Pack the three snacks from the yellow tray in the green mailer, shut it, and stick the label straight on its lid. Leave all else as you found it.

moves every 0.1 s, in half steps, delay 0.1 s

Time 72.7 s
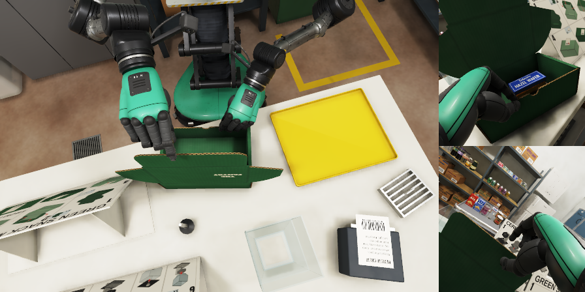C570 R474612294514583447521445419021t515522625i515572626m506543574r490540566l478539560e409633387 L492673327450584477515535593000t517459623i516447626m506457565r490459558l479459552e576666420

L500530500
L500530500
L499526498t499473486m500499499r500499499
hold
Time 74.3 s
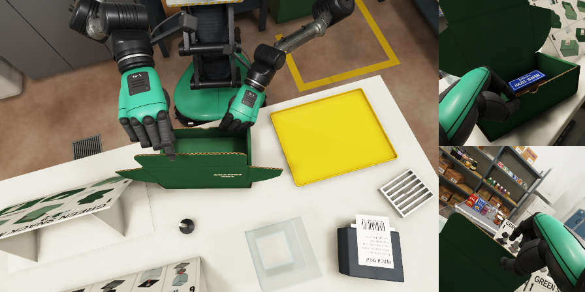C570 R474613293514583446521445419020t515522625i515571626m506543574r490540566l478539560e409633387 L492674328450583476514536592000t519456622i516446626m506455563r490457556l478458551e576667421

R499532494496500499500t500501500i500499500m499500500e485518505 Lt501472485i507535480
R497528493t500501500i500499500m499500500
R497524493498500500500m500500501 L497528497
R499512494
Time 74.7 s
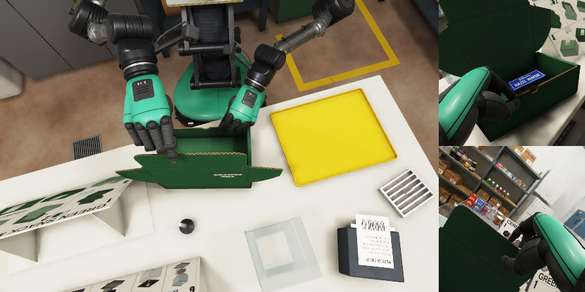C570 R474618293515582444521443421017t515524624i516569626m506543574r490540566l478539560e407637388 L492675328450583476514536592000t520455622i516445626m506455563r490457556l478458551e576667421

Ri499500500r500500501 L497526497
hold
Rt500503500i500497500
Rt500505500i500494500
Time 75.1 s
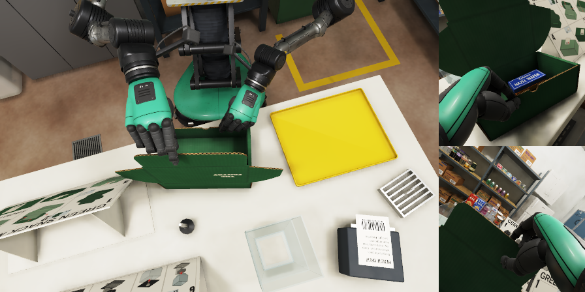C570 R474619293515582444521442421016t515525624i515569626m506543575r491540566l478539560e406637388 L492675328449583476515536592000t521454622i516445626m506455563r490457556l478458551e576667421

Rt500505500i500494500
Rt500505500i500494500
Rt500504500i501494500
Rt500504500i501493500
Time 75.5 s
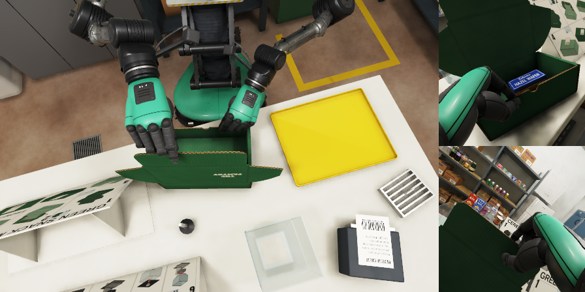C570 R474619293515582444521442421007t515531625i515562626m506543575r491540566l478539560e406637388 L492675328449583476515536592000t521454622i516445626m506455563r490457556l478458551e576667421

Rt500505500i501493500
Rt500505500i501493500
Rt499505500
Rt500501500i500497499
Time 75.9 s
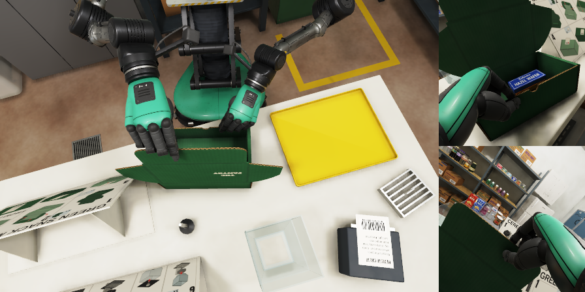C570 R474618293515582444521442421000t515535625i516557627m506543575r491540566l478539560e406637388 L492675328449583476515536592000t521454622i516445626m506455563r490457556l478458551e576667421

Rt501513495i502484493m500500498r500500498l500500499
Rt503526488i505472486m500500497r500500497l501500497
Rt504535482i507467481m500500497
Ri507470483m500500497r500500497l501501497
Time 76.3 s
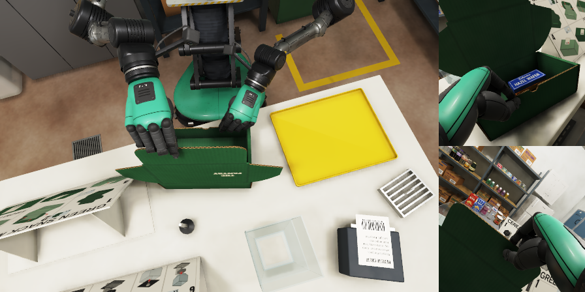C570 R474619293515582444521442421000t516538624i517551625m506543572r491540564l479539557e406637388 L492675328449583476515536592000t521454622i516445626m506455563r490457556l478458551e576667421

Rm500500497r500500497
Rt503532483m500500497l500500498
Rm500500497r500500497l500500498
hold
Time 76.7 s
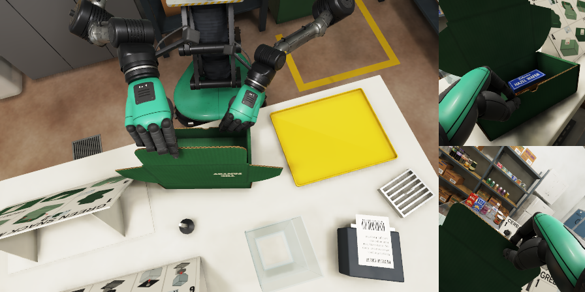C570 R474619293515582445521443421000t516538624i517551625m506544568r491540561l479540555e406637388 L492675328449583476515536592000t521454622i516445626m506455563r490457556l478458551e576667421

Ri506470483m500500497r499500497l500501498
hold
R499504496m500500497r500501498l500501498
hold
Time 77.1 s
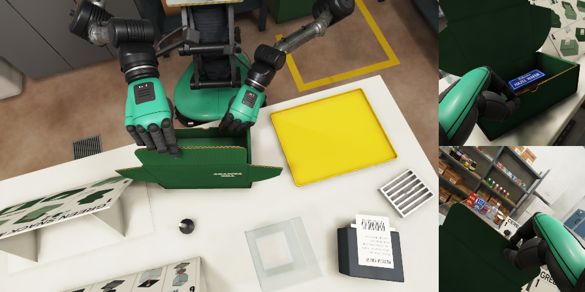C570 R474619293515582445521443421000t516538624i517551625m506544565r490540558l478541552e406637388 L492675328449583476515536592000t521454622i516445626m506455563r490457556l478458551e576667421

hold
R499504494m500501498r499501499l500501499
hold
R499504496494500499500
R498508501482500496500r500502499
R497510505473500494500
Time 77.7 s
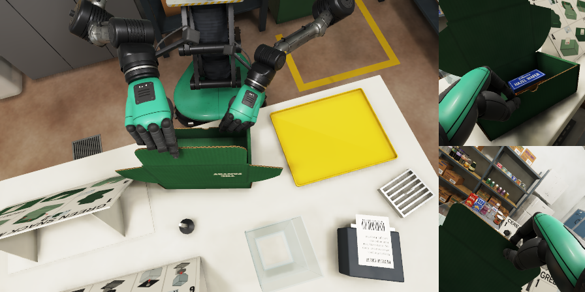C570 R474619293516579441520439424000t516538624i517551625m506545562r490542556l478542551e405639388 L492675328449583476515536592000t521454621i516445626m506455563r490457556l478458551e576667421

R498512510467500492500
R498514510465500492500
R498516508463500491500
R497518505463500491500
